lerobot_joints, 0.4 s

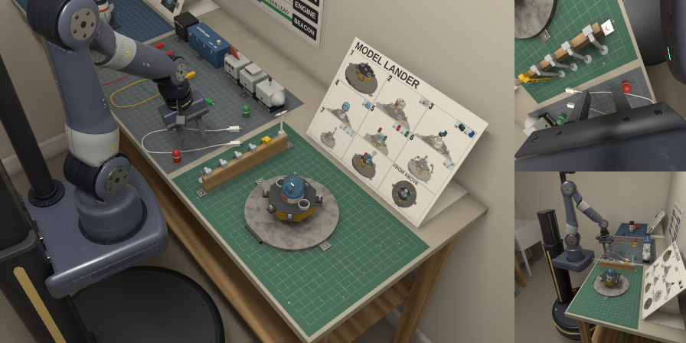R joints -25 9 124 -11 40 127, 325 95 101, 17 -6 -98, -98 5 -17, 39. Torso joints 475. Base. Camera -36 -890 1096, 33 59 -74, 87 -49 -1
{"j1.pos": -25.4, "j2.pos": 9.2, "j3.pos": 124.4, "j4.pos": -11.3, "j5.pos": 39.7, "j6.pos": 127.1, "grip.pos": 36, "t1.pos": 474.6, "forward.pos": 0.0, "left.pos": 0.0, "turn_left.pos": 0.0}

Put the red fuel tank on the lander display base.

{"j1.pos": -42.4, "j2.pos": 11.2, "j3.pos": 125.0, "j4.pos": -20.6, "j5.pos": 45.3, "j6.pos": 121.6, "grip.pos": 36, "t1.pos": 474.6, "forward.pos": 0.2, "left.pos": 0.0, "turn_left.pos": 0.0}
